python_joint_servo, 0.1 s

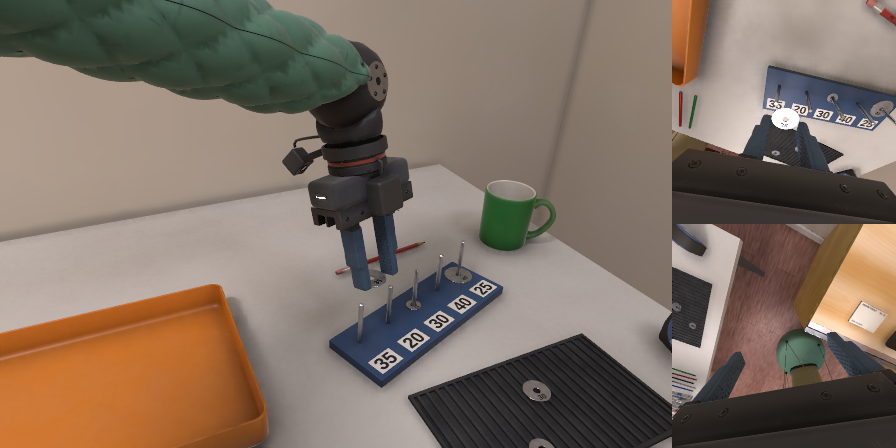R joints 107 27 -84 109 -71 98 -96, 640 38 303, 0 0 -100, 0 -100 0, 110. L joints -33 119 15 94 130 -70 79, 710 596 116, -8 -25 -97, 95 -31 0, 34. Torso joints 533. Camera 283 407 441, 76 43 -49, 49 -87 0
right.servo_j([1.872, 0.467, -1.459, 1.901, -1.239, 1.710, -1.668])
right.gripper.move(0.110)
left.servo_j([-0.574, 2.080, 0.266, 1.649, 2.267, -1.227, 1.371])
left.gripper.move(0.034)
torso.move(0.533)

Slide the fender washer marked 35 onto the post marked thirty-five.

right.servo_j([1.871, 0.467, -1.460, 1.899, -1.240, 1.710, -1.671])
left.servo_j([-0.556, 2.057, 0.241, 1.674, 2.245, -1.221, 1.376])
left.gripper.move(0.024)
